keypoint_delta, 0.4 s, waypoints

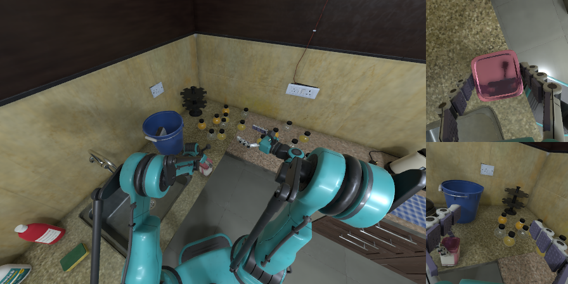R 169 518 537, -67 12 73, 74 1 67, 116. L -52 806 538, 23 93 29, 79 0 -61, 81. Camera 917, 0 74 67, 100 0 0

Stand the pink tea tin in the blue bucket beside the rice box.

R500500500 L485364509497500510500501497
